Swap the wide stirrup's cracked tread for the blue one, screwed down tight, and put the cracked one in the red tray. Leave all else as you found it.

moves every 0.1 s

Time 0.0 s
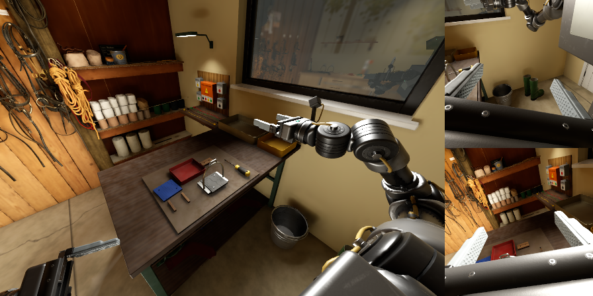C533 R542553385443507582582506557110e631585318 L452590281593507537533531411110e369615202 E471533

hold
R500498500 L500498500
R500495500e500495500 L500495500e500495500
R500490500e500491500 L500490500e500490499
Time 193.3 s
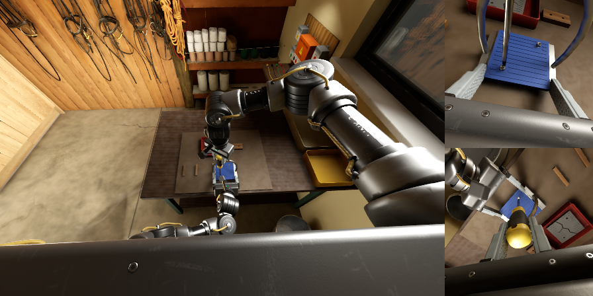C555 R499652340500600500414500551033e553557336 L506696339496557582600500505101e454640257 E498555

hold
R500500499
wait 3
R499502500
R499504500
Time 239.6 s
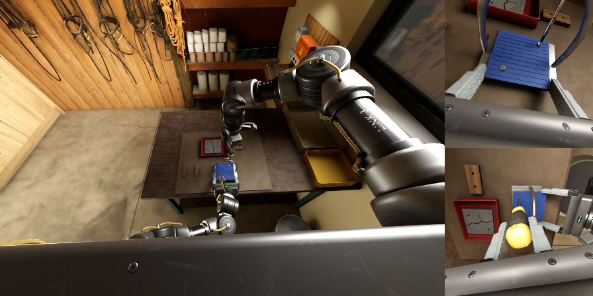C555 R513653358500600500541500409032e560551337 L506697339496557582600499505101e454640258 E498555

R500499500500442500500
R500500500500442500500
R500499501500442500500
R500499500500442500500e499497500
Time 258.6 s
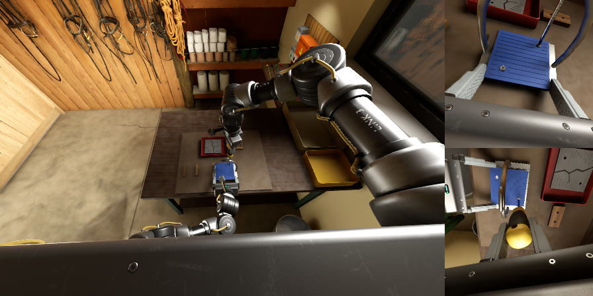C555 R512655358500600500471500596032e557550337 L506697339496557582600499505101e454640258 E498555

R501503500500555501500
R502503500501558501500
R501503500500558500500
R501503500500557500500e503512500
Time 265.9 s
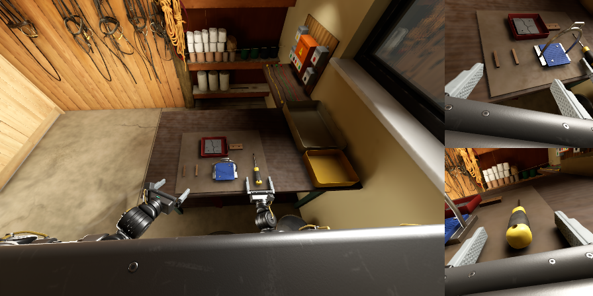C555 R551697340496505600600500504110e580642258 L452661314530557577593500464110e370614249 E498555

R500497493
R501492487e514499488
R502487482e523498483
R503481480498499500500e534495482
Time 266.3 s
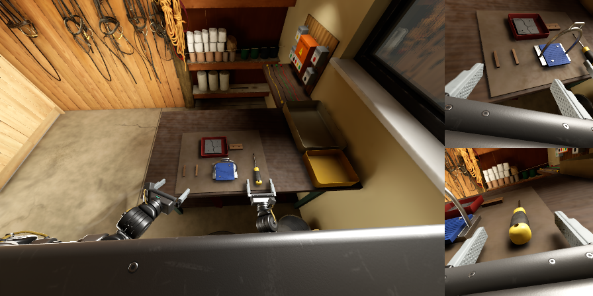C555 R551694335496506600600500504110e585642253 L452661314530557577593500464110e370614248 E498555

R505475482496497500500e544490483
R510471488493495500500e553484486
R512470493490493500500e558477494
R514469498488491499500
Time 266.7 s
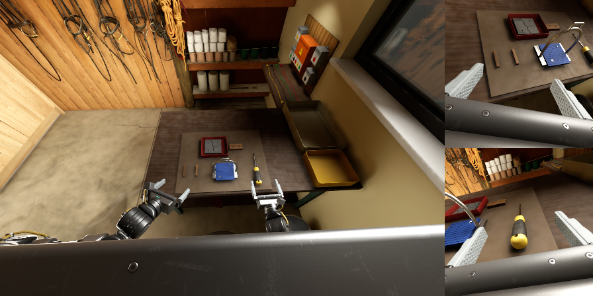C555 R555682329490517598600500510110e607635248 L452661314530557577593500464110e370614249 E498555

R515470500486490498500
R516471500486490498500
R515471500486490498500
R514474500487491497500
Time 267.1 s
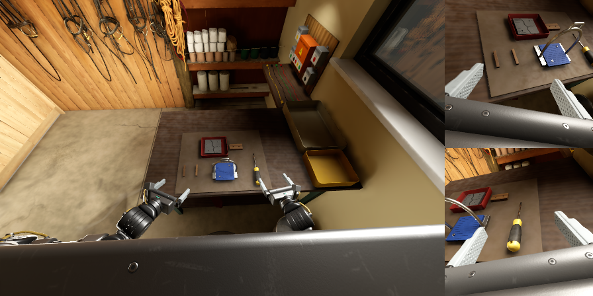C555 R561670329478538590597500524110e631618254 L452661314530557577593500464110e369614249 E498555

R512478500489492497500
R509484500492494498500
R505490499496497499500
R502495500498499500500
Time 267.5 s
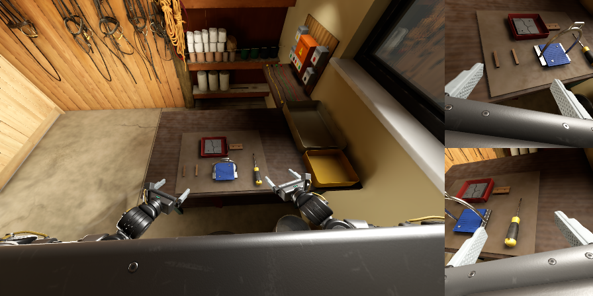C555 R565663329472549582595500532110e642606258 L452661314530557577593500464110e369614248 E498555

hold
R500500500500500500500
hold
hold
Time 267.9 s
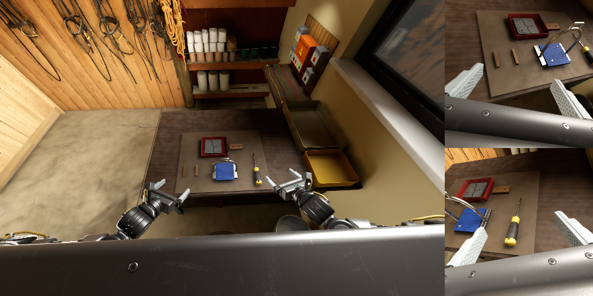C555 R566662329472550582595500532110e642605258 L452661314530557577593500464110e370614249 E498555

hold
hold
hold
hold
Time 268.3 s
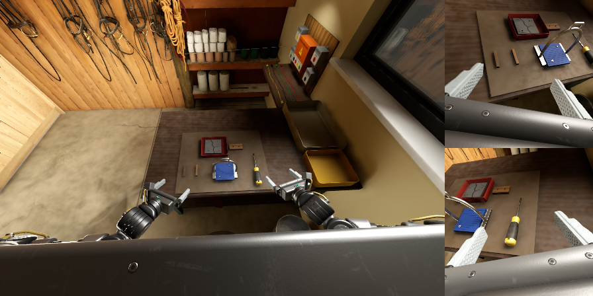C555 R566662329472550582595500532110e642605258 L452661314530557577593500464110e370614249 E498555

hold
hold
hold
hold
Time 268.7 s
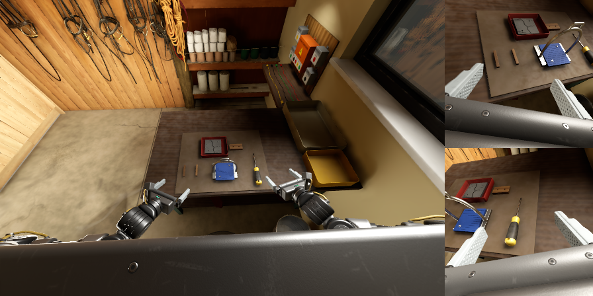C555 R566662329472550582595500532110e642605258 L452661314530557577593500464110e370614249 E498555

done
